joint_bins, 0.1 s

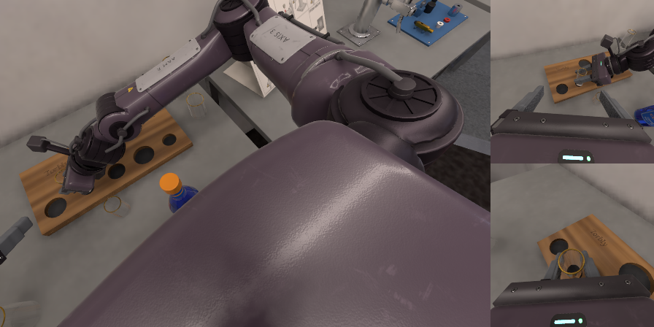R joints 79 27 -105 95 -19 -21 -88, 564 85 82, 49 58 -65, 76 -65 0, 36. L joints 92 92 -99 138 -32 -11 -89, 464 191 218, 64 -47 -61, -59 -80 0, 110. Torso joints 781. Base. Head -50 64. Camera 95 -45 611, 28 -33 -90, -76 -65 0

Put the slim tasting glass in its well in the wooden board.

128 127 128 126 128 129 128 72 128 128 128 128 128 128 128 255 128 128 128 128 128 128
